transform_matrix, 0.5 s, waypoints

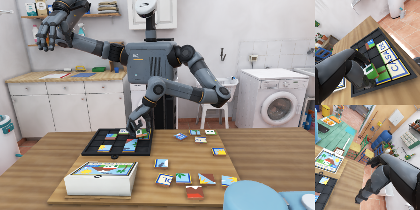R 563 -200 452, 0 0 -100, 100 0 0, 96, tips 17 -13 122, 29 106 123, 6 107 125, -18 107 121. L 463 73 68, -6 11 -99, -42 90 13, 46, tips 16 -15 123, 26 -77 125, 6 -77 125, -14 -42 56. Base. Camera 1251 410 497, -90 -29 -34, -29 96 -3
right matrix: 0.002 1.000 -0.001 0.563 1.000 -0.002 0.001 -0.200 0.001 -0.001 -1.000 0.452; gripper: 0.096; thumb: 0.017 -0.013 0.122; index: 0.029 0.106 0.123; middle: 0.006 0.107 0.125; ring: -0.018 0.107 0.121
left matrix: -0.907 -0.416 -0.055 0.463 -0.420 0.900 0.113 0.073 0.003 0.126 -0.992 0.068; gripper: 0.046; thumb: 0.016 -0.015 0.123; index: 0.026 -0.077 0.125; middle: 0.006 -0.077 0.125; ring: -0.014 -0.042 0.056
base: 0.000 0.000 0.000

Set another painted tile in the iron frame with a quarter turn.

right matrix: 0.001 1.000 -0.001 0.562 1.000 -0.001 0.001 -0.200 0.001 -0.001 -1.000 0.453; index: 0.029 0.106 0.124
left matrix: -0.970 -0.243 -0.034 0.447 -0.245 0.961 0.130 0.024 0.001 0.134 -0.991 0.056; gripper: 0.031; thumb: 0.017 -0.023 0.123; index: 0.026 -0.072 0.124; middle: 0.006 -0.072 0.124; ring: -0.013 -0.042 0.057
base: 0.000 0.000 0.001
